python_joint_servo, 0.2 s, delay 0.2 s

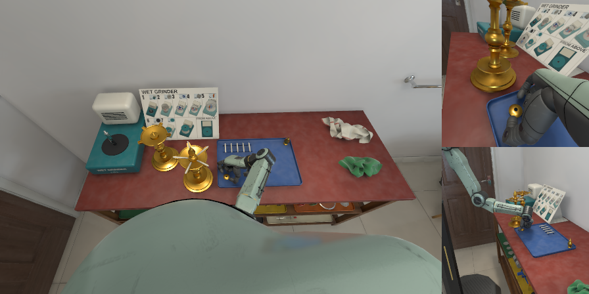R joints 50 17 63 42 -91 -67, 466 -220 18, -16 39 -91, 93 38 0, 28, tips 22 24 129, 22 89 130, 8 52 90, -13 49 80. Torso joints 752. Base. Head -23 57. Camera 94 -28 939, 50 -22 -84, -40 -92 0
arm.servo_j([0.866, 0.305, 1.102, 0.742, -1.586, -1.161])
arm.gripper.move(0.028)
arm.move_thumb(0.022, 0.024, 0.129)
arm.move_index(0.022, 0.089, 0.130)
arm.move_middle(0.008, 0.052, 0.090)
arm.move_ring(-0.013, 0.049, 0.080)
torso.move(0.752)
base.move(0.000, 0.000, 0.000)
head.move(-0.410, 0.991)

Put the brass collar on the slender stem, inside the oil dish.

arm.servo_j([0.866, 0.317, 1.048, 0.741, -1.554, -1.191])
arm.move_middle(0.007, 0.052, 0.089)
arm.move_ring(-0.013, 0.049, 0.079)
